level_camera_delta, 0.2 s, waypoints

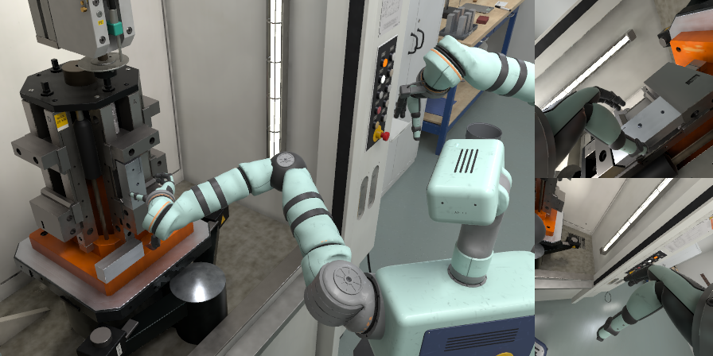R 294 532 990, 0 100 0, -16 0 99, 81, tips 13 -10 103, 18 89 104, 3 90 105. L -298 752 1076, -78 17 61, -62 0 -79, 72, tips 13 3 104, 18 -81 105, 4 -82 105. Camera 1009, 0 56 83, 100 0 0

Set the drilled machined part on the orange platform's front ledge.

R500501500500500500500 L470506520500500500482t500490501i500506501m500504500
